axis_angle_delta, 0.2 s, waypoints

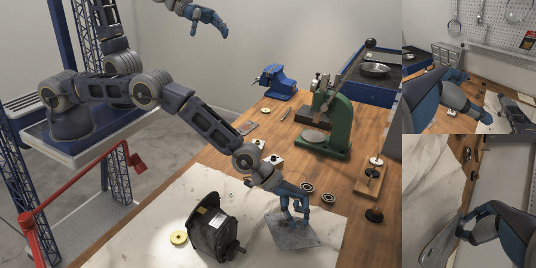R 1010 -59 65, 53 -47 -71, 70 71 5, 11, tips 15 23 104, 16 54 105, 5 38 53, -8 36 47. L 612 122 458, 62 -56 -55, -67 -74 1, 81, tips 13 10 103, 18 -89 104, 3 -89 105, -11 -90 102. Camera 1123 -674 704, -48 70 -54, 83 56 -1

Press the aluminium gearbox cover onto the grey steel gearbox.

right position: -2.9 1.3 0.3; rotation: 0.13 -0.17 0.98 2.1; gripper: 0.0; thumb: 0.3 2.4 -0.9; index: 0.1 -2.4 -1.0; middle: 0.0 0.0 0.0; ring: 0.0 0.0 0.0
left position: 0.0 0.0 0.0; rotation: 0.00 -1.00 -0.07 0.1
